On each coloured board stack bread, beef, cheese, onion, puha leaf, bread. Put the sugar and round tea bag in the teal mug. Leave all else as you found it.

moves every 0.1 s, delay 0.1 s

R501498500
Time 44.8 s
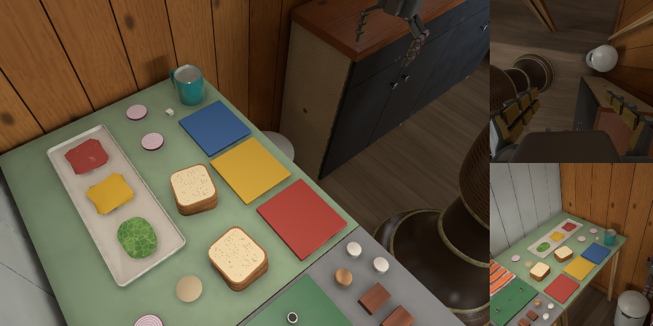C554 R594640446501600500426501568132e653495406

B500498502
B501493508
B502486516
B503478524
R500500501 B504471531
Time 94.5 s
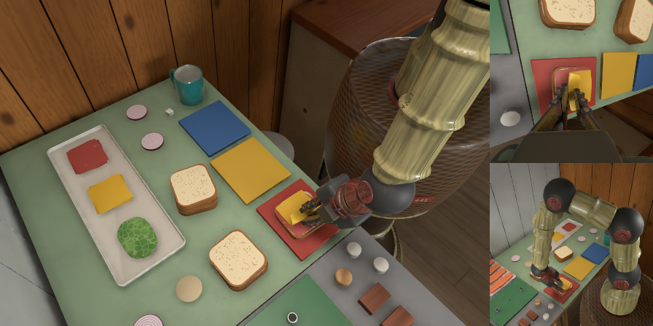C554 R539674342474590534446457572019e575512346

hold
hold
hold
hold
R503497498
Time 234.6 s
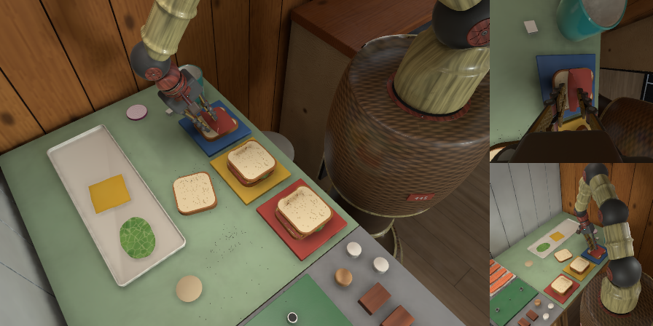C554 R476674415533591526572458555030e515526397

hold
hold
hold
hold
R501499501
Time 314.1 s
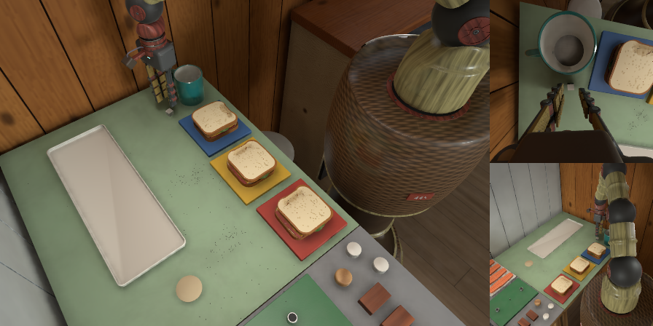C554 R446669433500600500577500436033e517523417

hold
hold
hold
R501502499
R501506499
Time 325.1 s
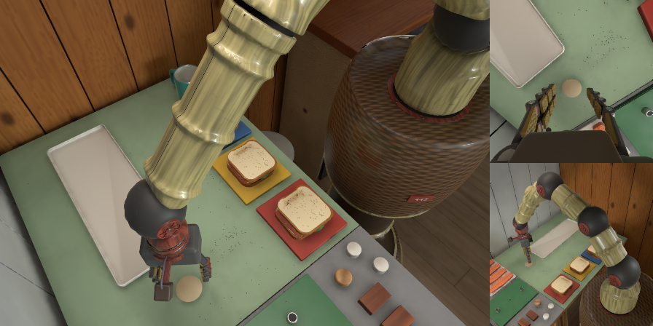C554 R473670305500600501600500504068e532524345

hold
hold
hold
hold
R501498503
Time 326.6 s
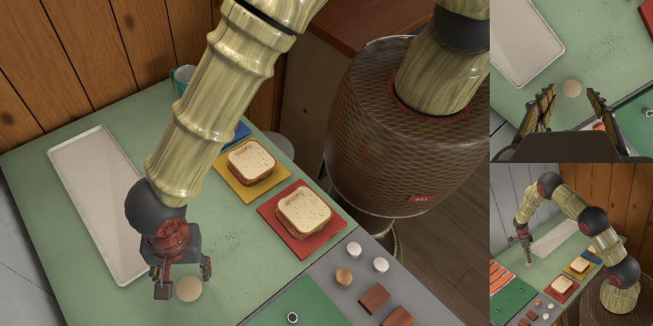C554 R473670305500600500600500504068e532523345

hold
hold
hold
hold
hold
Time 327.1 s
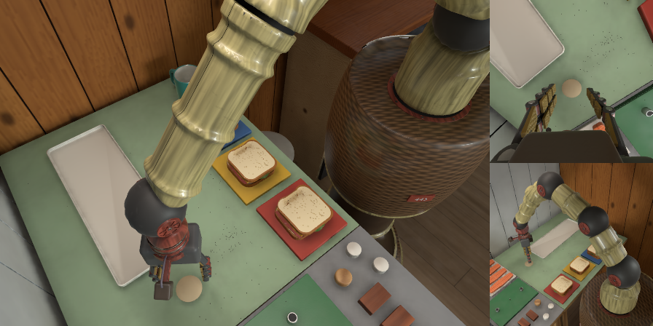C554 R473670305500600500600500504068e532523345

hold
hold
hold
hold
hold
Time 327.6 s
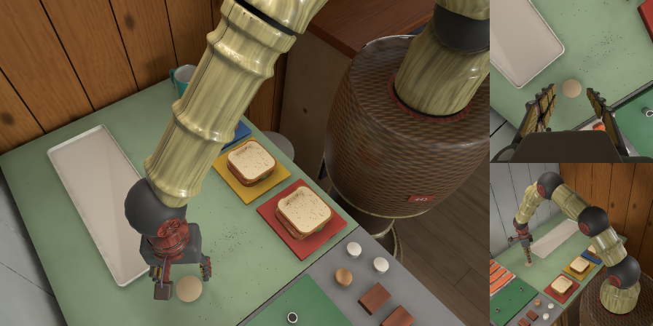C554 R473670305500600500600500504068e532523345

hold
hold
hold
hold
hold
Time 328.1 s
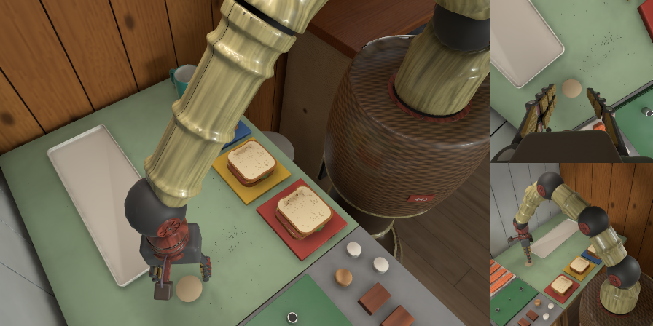C554 R473670305500600500600500504068e532523345

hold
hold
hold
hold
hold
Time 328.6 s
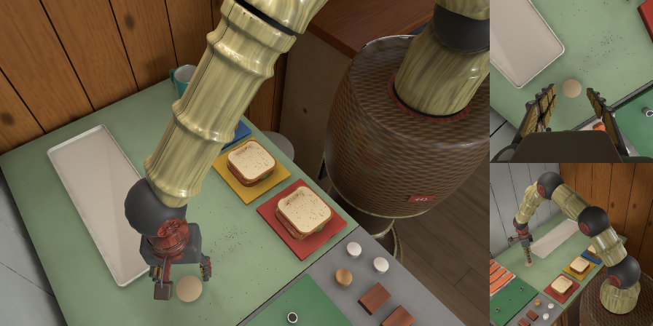C554 R473670305500600500600500504068e532523345

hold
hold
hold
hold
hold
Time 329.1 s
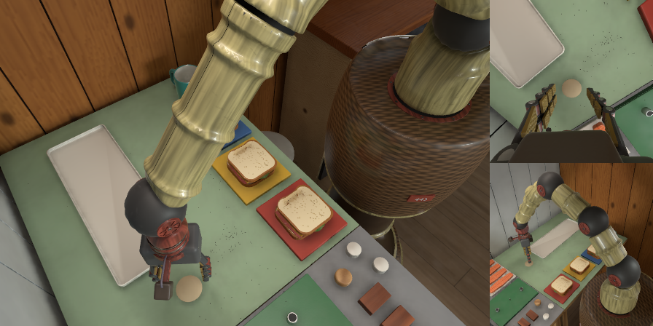C554 R473670305500600500600500504068e532523345

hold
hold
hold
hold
R501501500
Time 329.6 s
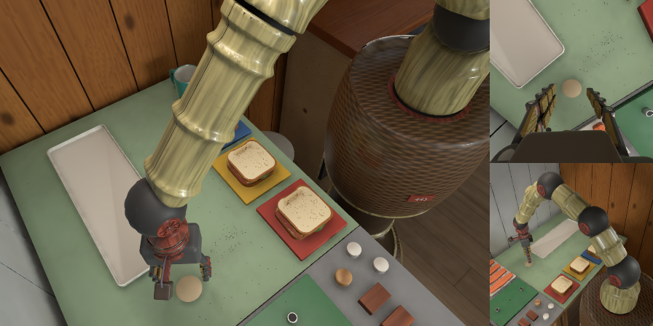C554 R473670305500600500600500504068e532523345

R501506499
R502514496
R502519494
R502520495
R502518499499499501484
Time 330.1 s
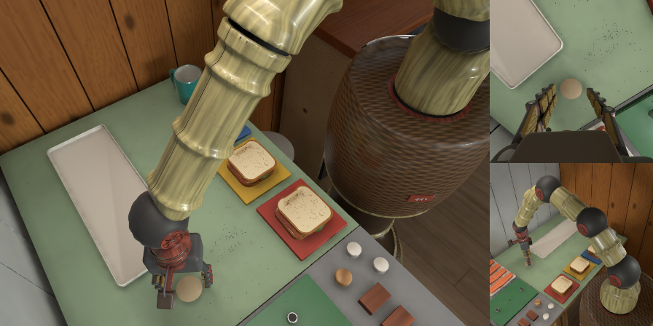C554 R473678303501600501600499504068e530529342

R501513501
R501508502
R501503501
hold
hold
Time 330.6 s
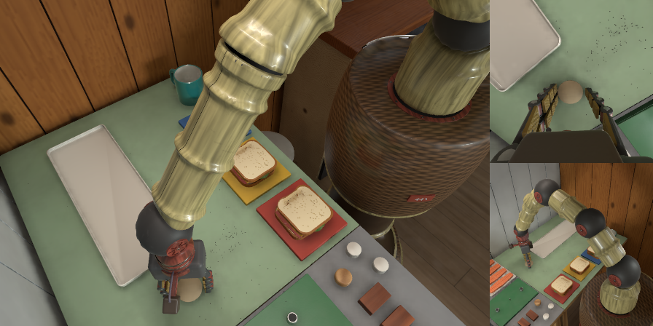C554 R474682303500600500600500505055e529532342

hold
hold
R500500501500500500497
hold
R500500501
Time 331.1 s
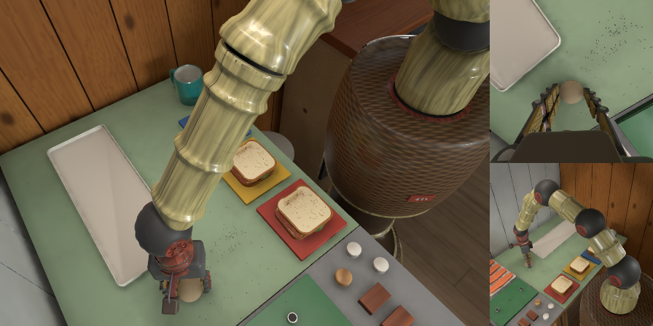C554 R473682303501600500600499505053e529532342

R500500501500500501500
hold
hold
hold
hold
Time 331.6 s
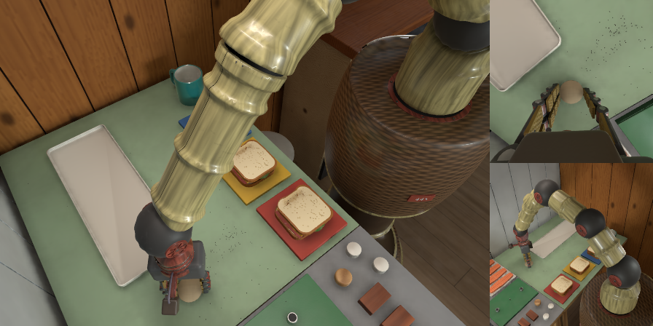C554 R473682303500600500600500505052e529532342

hold
hold
R501496501
R501490502
R500479503
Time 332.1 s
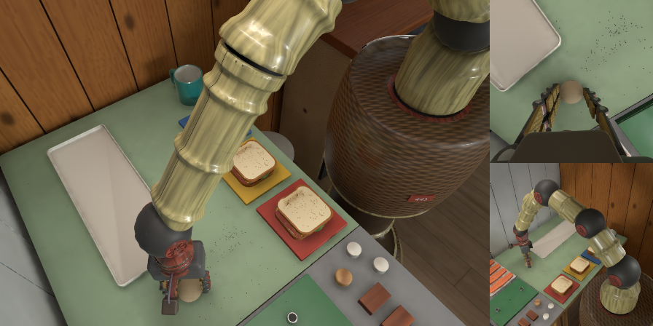C554 R473681303500600500600500505052e529531342

R500471508
R499471524
R498477541
R497483553
R496487557
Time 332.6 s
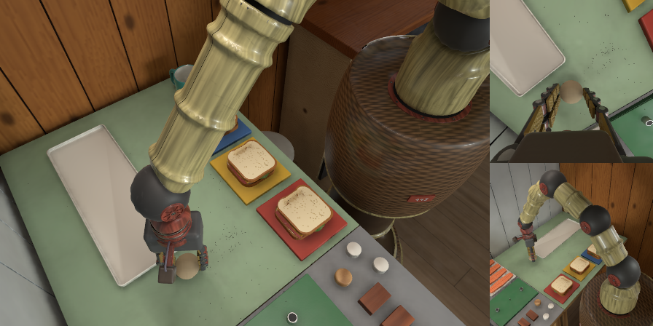C554 R472669317500600500600500505051e531520352

R496489559
R496489558
R496489558
R496489559
R496488559
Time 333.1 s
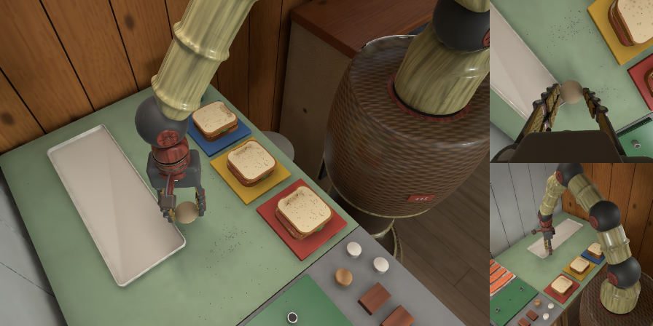C554 R469665346500600499600500505051e531513369

R496489559
R496488558
R496489559
R496488559
R497489559
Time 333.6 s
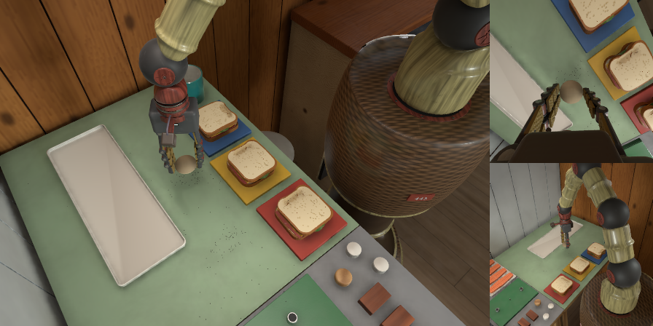C554 R467660375500600499600500505051e531508385

R496488558
R496489559
R496489559
R496489559
R496489558
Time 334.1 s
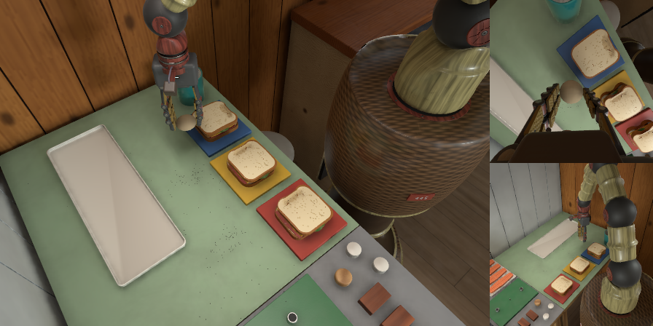C554 R464655404500600499600500505051e533506401

R496490558
R495491558
R495492558
R496494557
R497495553
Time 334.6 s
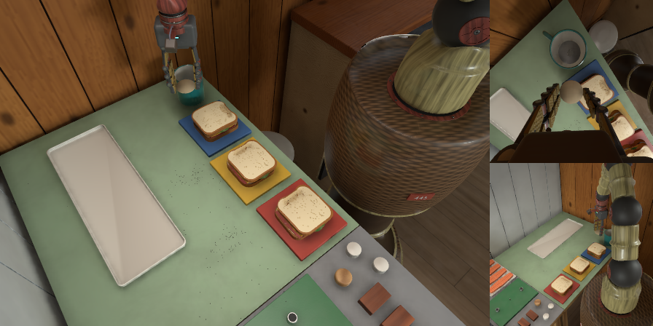C554 R462651434500600499600500505051e533507416

R498496545
R498497535
R499498522
R499498512
R500499505
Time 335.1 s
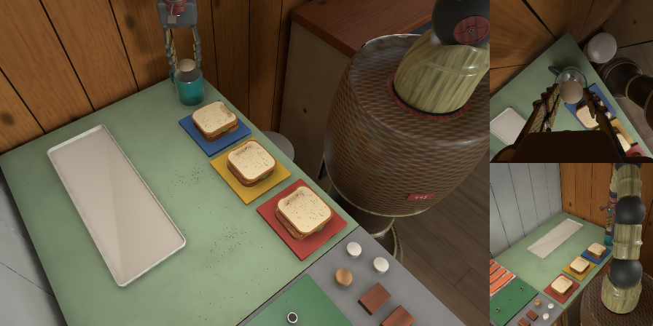C554 R460651450500600499600500505051e532509424

hold
R501498500501500500500
hold
hold
hold
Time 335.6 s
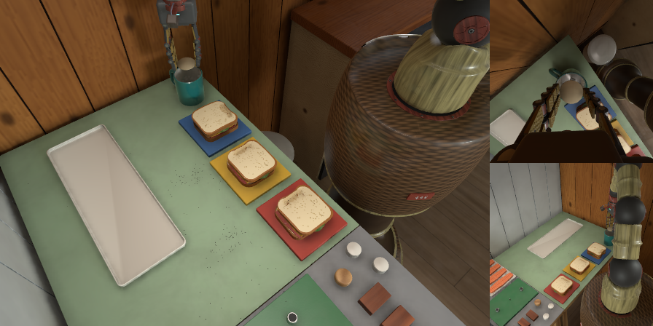C554 R460651451500600500600500505051e532510424

hold
hold
R501499497
hold
hold
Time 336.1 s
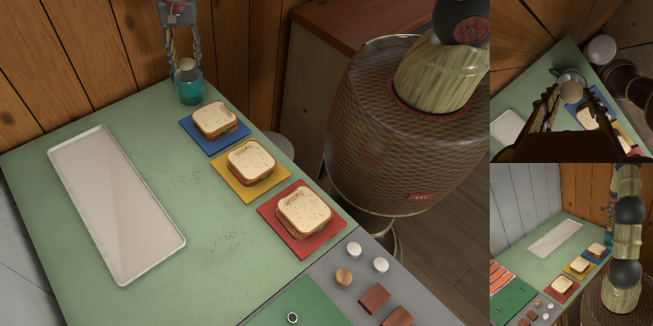C554 R460651450500600500600500505051e532510424

hold
hold
hold
hold
R501501499
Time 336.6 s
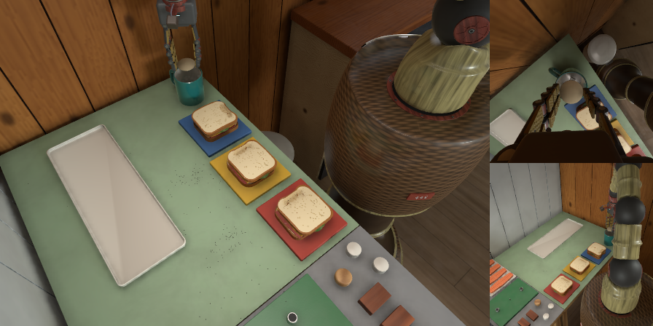C554 R460651450500600500600500505051e532510424

R501504498
R502510498
R501512499500500500513
R502511499
R501507499
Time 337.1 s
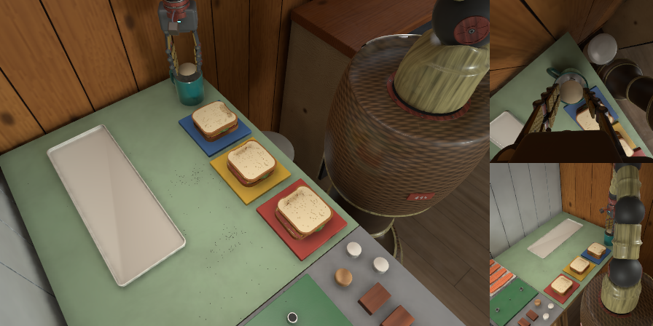C554 R460656450501600500600500505051e530512425

R502503499
hold
hold
R501499499
hold
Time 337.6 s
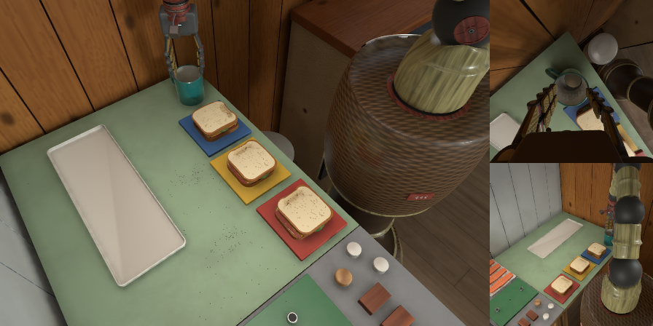C554 R460657450500600500600500505064e530513425

hold
hold
hold
hold
hold
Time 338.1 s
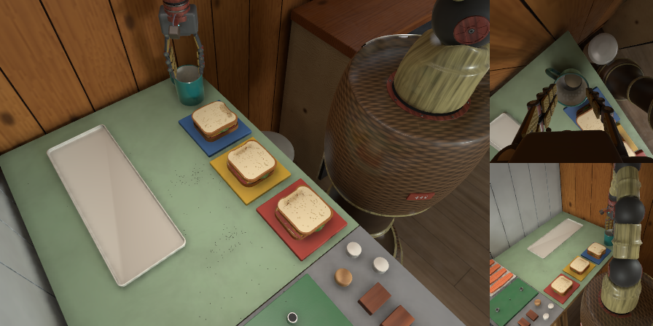C554 R460657450500600500600500505064e529513425

R501494499
R501489499
R502481497
R505474494500500500510
R509466487
